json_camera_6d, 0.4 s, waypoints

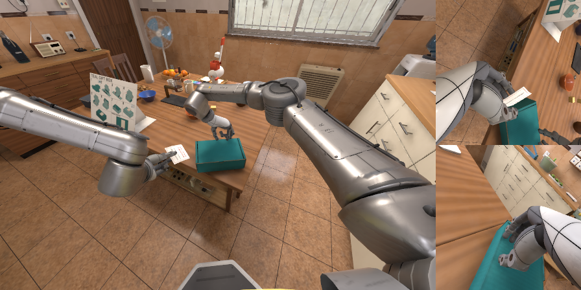R 22 -40 745, 3 71 71, 99 -9 5, 34, tips 14 25 134, 26 76 135, 7 76 136, -11 43 71. L -183 42 558, 55 -32 77, 63 -46 -63, 27, tips 15 -29 134, 26 -72 136, 7 -73 135, -11 -43 71. Base. Head -5 44. Camera 593, 0 -71 -70
{"right": {"position": [0.022, -0.040, 0.745], "rotation": [-0.099, -0.704, 0.704, 0.995, -0.089, 0.051], "gripper": 0.034, "thumb": [0.014, 0.025, 0.134], "index": [0.026, 0.076, 0.135], "middle": [0.007, 0.076, 0.136], "ring": [-0.011, 0.043, 0.071]}, "left": {"position": [-0.183, 0.042, 0.558], "rotation": [-0.557, -0.829, 0.047, 0.625, -0.456, -0.634], "gripper": 0.027, "thumb": [0.015, -0.029, 0.134], "index": [0.026, -0.072, 0.136], "middle": [0.007, -0.073, 0.135], "ring": [-0.011, -0.043, 0.071]}, "base": [0.000, 0.000, 0.000], "head": [-0.085, 0.775]}

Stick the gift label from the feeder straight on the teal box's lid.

{"right": {"position": [0.023, -0.033, 0.745], "rotation": [-0.099, -0.705, 0.702, 0.995, -0.092, 0.047], "gripper": 0.034, "thumb": [0.015, 0.025, 0.134], "index": [0.026, 0.076, 0.135], "middle": [0.007, 0.076, 0.136], "ring": [-0.011, 0.043, 0.071]}, "left": {"position": [-0.181, 0.042, 0.559], "rotation": [-0.554, -0.831, 0.048, 0.628, -0.456, -0.631], "gripper": 0.028, "thumb": [0.015, -0.029, 0.134], "index": [0.025, -0.073, 0.136], "middle": [0.007, -0.073, 0.136], "ring": [-0.011, -0.043, 0.071]}, "base": [0.000, 0.000, 0.001], "head": [-0.085, 0.775]}
